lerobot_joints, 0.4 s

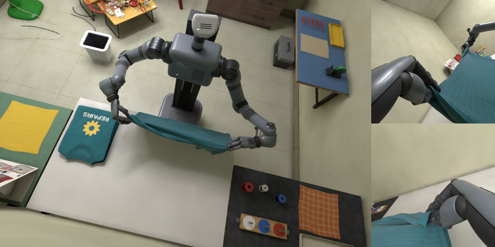R joints -10 46 20 134 83 -59 50, 498 -250 243, 12 87 -47, 99 -14 0, 0, tips 14 41 123, 24 49 124, 6 52 125, -13 48 121. L joints 9 31 38 110 110 -95 -47, 485 323 245, 29 -66 -70, -28 64 -72, 0, tips 8 -45 121, 23 -45 123, 6 -57 128, -13 -47 121. Torso joints 621. Base. Camera 896 24 1324, -40 3 -92, -24 96 13
{"right_j1.pos": -9.9, "right_j2.pos": 45.8, "right_j3.pos": 20.5, "right_j4.pos": 133.6, "right_j5.pos": 83.3, "right_j6.pos": -58.6, "right_j7.pos": 50.3, "right_grip.pos": 0, "right_thumb_x.pos": 14.3, "right_thumb_y.pos": 40.7, "right_thumb_z.pos": 123.3, "right_index_x.pos": 23.6, "right_index_y.pos": 49.1, "right_index_z.pos": 124.5, "right_middle_x.pos": 5.6, "right_middle_y.pos": 51.7, "right_middle_z.pos": 125.1, "right_ring_x.pos": -12.6, "right_ring_y.pos": 47.9, "right_ring_z.pos": 121.1, "left_j1.pos": 9.1, "left_j2.pos": 31.0, "left_j3.pos": 37.6, "left_j4.pos": 109.8, "left_j5.pos": 110.3, "left_j6.pos": -94.6, "left_j7.pos": -46.7, "left_grip.pos": 0, "left_thumb_x.pos": 8.3, "left_thumb_y.pos": -45.1, "left_thumb_z.pos": 121.2, "left_index_x.pos": 23.3, "left_index_y.pos": -45.3, "left_index_z.pos": 123.1, "left_middle_x.pos": 5.6, "left_middle_y.pos": -57.5, "left_middle_z.pos": 128.1, "left_ring_x.pos": -12.6, "left_ring_y.pos": -47.5, "left_ring_z.pos": 121.4, "t1.pos": 621.3, "forward.pos": 0.0, "left.pos": 0.0, "turn_left.pos": 0.0}

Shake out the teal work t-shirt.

{"right_j1.pos": -3.4, "right_j2.pos": 47.3, "right_j3.pos": 12.8, "right_j4.pos": 128.3, "right_j5.pos": 75.1, "right_j6.pos": -55.4, "right_j7.pos": 54.7, "right_grip.pos": 0, "right_thumb_x.pos": 23.1, "right_thumb_y.pos": 80.5, "right_thumb_z.pos": 100.4, "right_index_x.pos": 21.8, "right_index_y.pos": 24.2, "right_index_z.pos": 111.1, "right_middle_x.pos": 5.6, "right_middle_y.pos": 37.4, "right_middle_z.pos": 117.6, "right_ring_x.pos": -12.2, "right_ring_y.pos": 48.2, "right_ring_z.pos": 121.3, "left_j1.pos": 14.1, "left_j2.pos": 31.7, "left_j3.pos": 33.6, "left_j4.pos": 103.1, "left_j5.pos": 105.7, "left_j6.pos": -91.9, "left_j7.pos": -49.6, "left_grip.pos": 0, "left_thumb_x.pos": 22.4, "left_thumb_y.pos": -81.0, "left_thumb_z.pos": 100.2, "left_index_x.pos": 21.7, "left_index_y.pos": -24.3, "left_index_z.pos": 110.9, "left_middle_x.pos": 5.6, "left_middle_y.pos": -37.9, "left_middle_z.pos": 117.4, "left_ring_x.pos": -12.1, "left_ring_y.pos": -47.4, "left_ring_z.pos": 121.4, "t1.pos": 621.3, "forward.pos": 0.1, "left.pos": 0.0, "turn_left.pos": 0.0}
